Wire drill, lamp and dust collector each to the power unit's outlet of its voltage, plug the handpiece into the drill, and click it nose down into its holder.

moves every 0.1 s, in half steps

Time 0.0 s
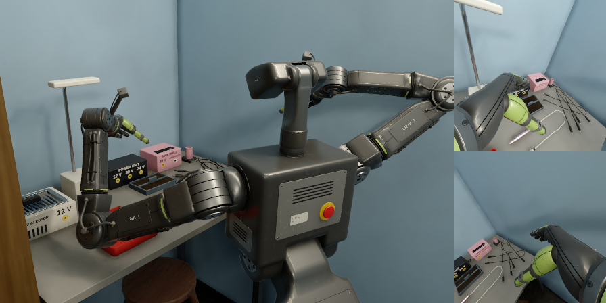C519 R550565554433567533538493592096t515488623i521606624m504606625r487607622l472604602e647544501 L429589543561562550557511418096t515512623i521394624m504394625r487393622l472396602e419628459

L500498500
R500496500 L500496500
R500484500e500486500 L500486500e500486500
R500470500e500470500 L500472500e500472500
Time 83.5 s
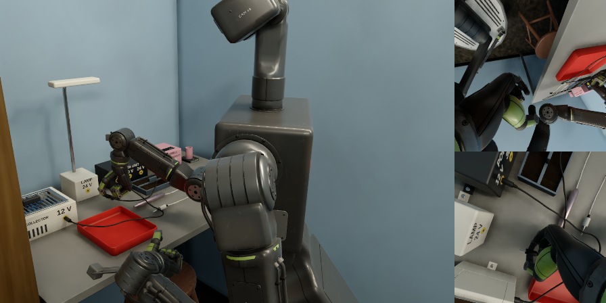C519 R399644534438572467555569547000t517535607i519554608m506545563r490543556l478542551e481620514 L461629451507480598485403481014t517473606i517433607m507456574r490459566l478461559e516635359

R497498503
R492502508
R485506514500502498500
R478510522
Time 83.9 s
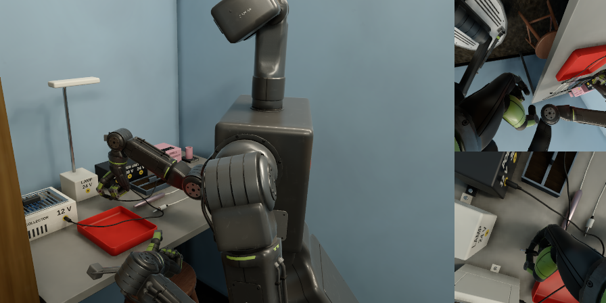C519 R397645536439572468556569547000t517535607i519554608m506545563r490543556l478542551e480618514 L461629451507480598485403481014t517473606i517433607m507456574r490459566l478461559e516635359

R472512527498504499500
R469516532
R470514530500504500500
R475510524500504498500
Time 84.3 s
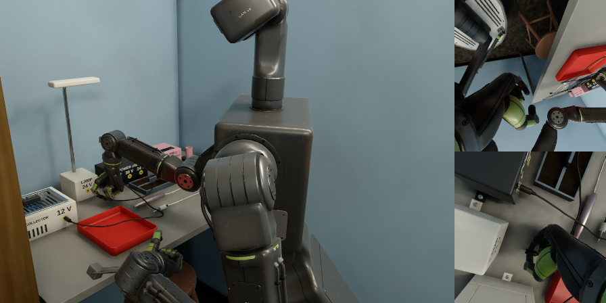C519 R390649543438572468558569544000t517535607i519554608m506545563r490543556l478542551e474612516 L461629451507480598485403481014t517473606i517433607m507456574r490459566l478461559e516635359

R481506517
R490502511
R497500505
hold
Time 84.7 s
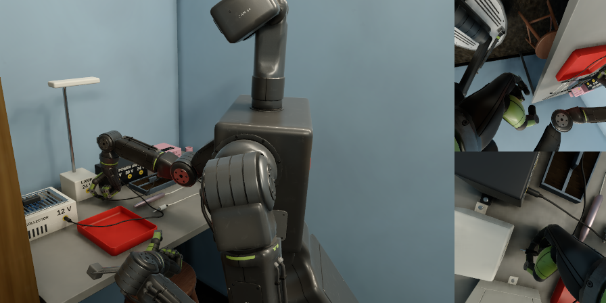C519 R388650545439572468558569544000t517535607i519554608m506545563r490543556l478542551e471609518 L461629451507480598485403481014t517473606i517433607m507456574r490459566l478461559e516635359

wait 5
R500496500
R497496503500502500500
R493496506
R494496508
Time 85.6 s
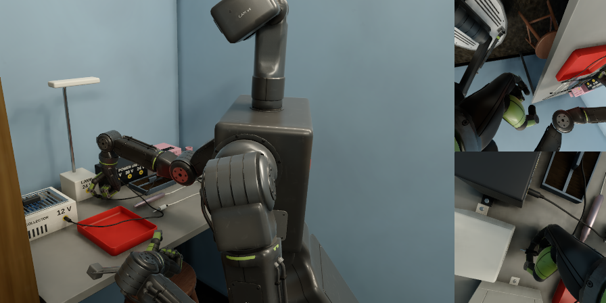C519 R387650546438572469559568543000t517535607i519554608m506545563r490543556l478542551e470607518 L461629451507480598485403481014t517473606i517433607m507456574r490459566l478461559e516635359

R494496508502500501500t504525483
R493496506
R493496506
R493496506
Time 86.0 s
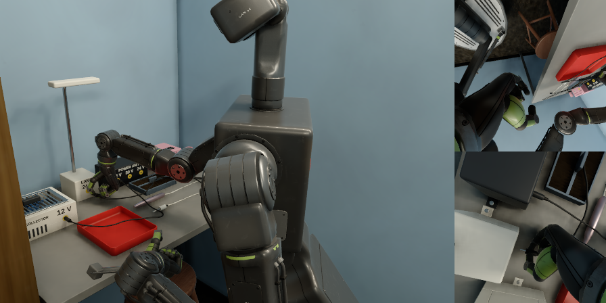C519 R385650548438572469558568544000t517535607i519554608m506545563r490543556l478542551e468605518 L461629451507480598485403481014t517473606i517433607m507456574r490459566l478461559e516635359

R493498506
R491498506
R491496506
R493496506
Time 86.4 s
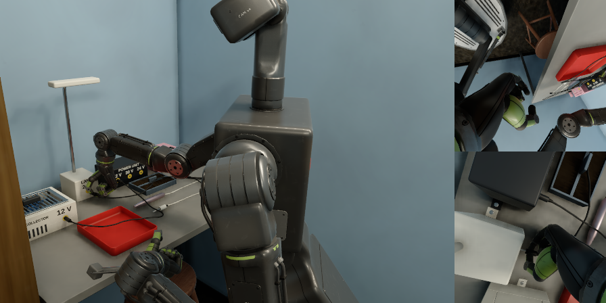C519 R383650550438572469558568544000t517535607i519554608m506545563r490543556l478542551e466602519 L461629451507480598485403481014t517473606i517433607m507456574r490459566l478461559e516635359

R493496506
R495496505
R495498505
R495498505
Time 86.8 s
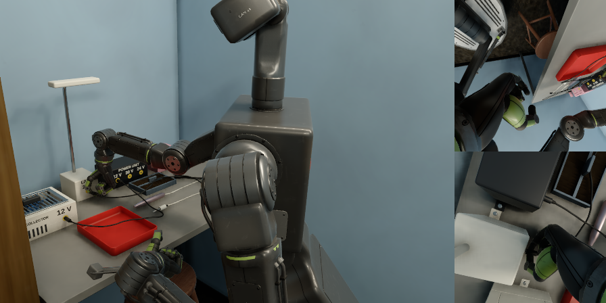C519 R382650551438572469558569544000t516535607i519554608m506545563r490543556l478542551e464599520 L461629451507480598485403481014t517473606i517433607m507456574r490459566l478461559e516635359

hold
R502498500
hold
hold
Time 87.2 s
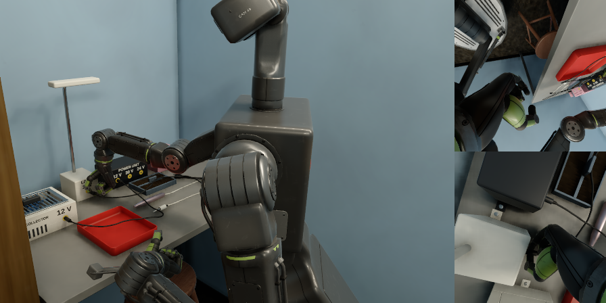C519 R381650551438572470558568544000t516535607i519554608m506545563r490543556l478542551e464599520 L461629451507480598485403481014t517473606i517433607m507456574r490459566l478461559e516635359

hold
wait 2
R500498500
Rt507530477i507473477
R499496502t507531475i507472475
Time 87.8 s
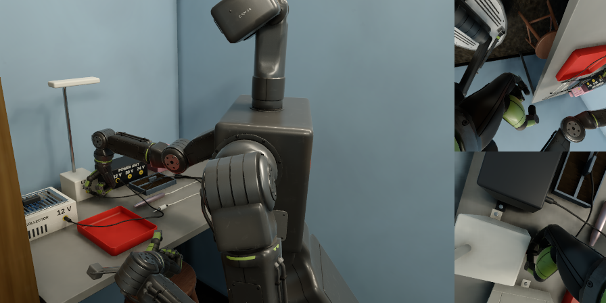C519 R381650551438572470558568544000t516535606i519554608m506545563r490543556l478542551e464599520 L461629451507480598485403481014t517473606i517433607m507456574r490459566l478461559e516635359

hold
R497498505t508531475
R497498505
R496496507
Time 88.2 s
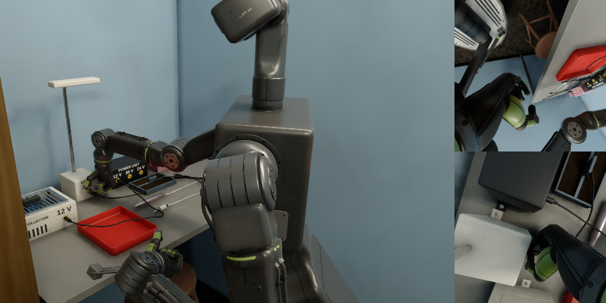C519 R381650551438572469558568544000t515536606i519555608m506545563r490543556l478542551e463598520 L461629450507480598485403481014t517473606i517433607m507456574r490459566l478461559e516635359

R492496508
R490494511
R490494511
R487494513
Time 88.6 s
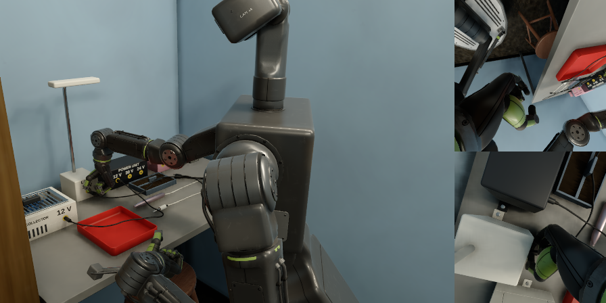C519 R380650552438573469559568543000t514537606i519555608m506545563r490543556l478542551e462595520 L461629450507480598485403481014t517473606i517433607m507456574r490459566l478461559e516635359

R485494514
Rt509529476i508470474
hold
R490494511
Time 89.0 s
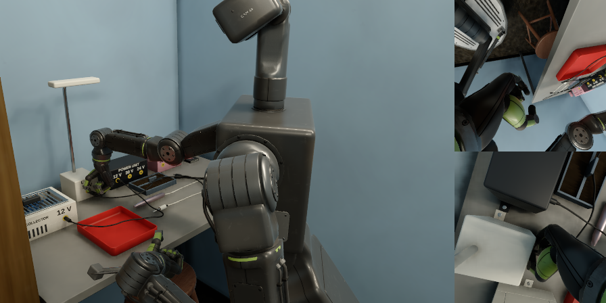C519 R379650552438573469559568543000t511538605i519556608m506545563r490543556l478542551e461592520 L462629450507480598485403481014t517473606i517433607m507456574r490459566l478461559e516635359

hold
hold
R488492511
R487492513
